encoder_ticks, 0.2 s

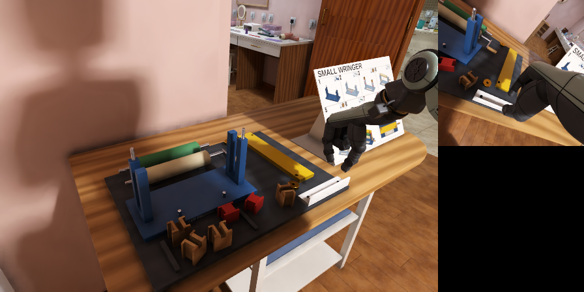R joints 28 -4 115 12 -78 -17, 509 -155 121, -5 3 -100, 99 -16 -6, 13, tips 19 34 149, 21 78 150, 8 52 90, -14 48 80. Torso joints 768. Base. Camera 219 388 474, 71 -48 -51, -55 -84 2
2368,1999,3358,2181,1159,1849,13,19,34,149,21,78,150,8,52,90,-14,48,80,768,0,0,2048

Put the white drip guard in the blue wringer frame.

2390,1990,3329,2235,1200,1749,13,20,34,148,21,79,149,8,52,90,-14,48,80,768,0,0,2048
